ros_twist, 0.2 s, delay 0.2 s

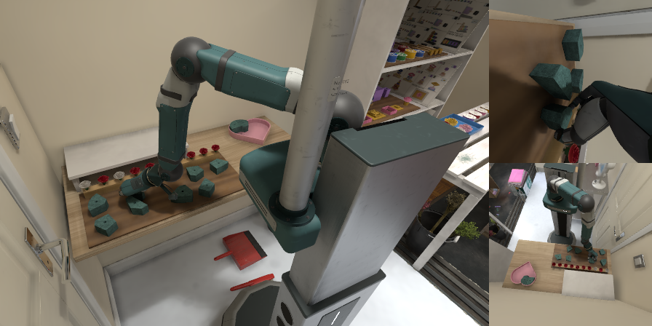R 459 461 45, 72 6 -69, -9 100 0, 29, tips 15 16 125, 15 76 126, 6 44 74. Base. Camera -331 417 734, 70 -36 -61, -41 -91 6

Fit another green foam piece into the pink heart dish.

twist: {linear: {x: 0.010, y: -0.007, z: -0.001}, angular: {x: 0.01, y: 0.73, z: -0.51}}
gripper: {position: 0.025}
thumb: {thumb_x: 0.000, thumb_y: 0.007, thumb_z: 0.001}
index: {index_x: -0.001, index_y: -0.007, index_z: 0.000}
middle: {middle_x: 0.000, middle_y: 0.000, middle_z: -0.005}
cmd_vel: {linear: {x: 0.000, y: 0.000}, angular: {z: 0.00}}
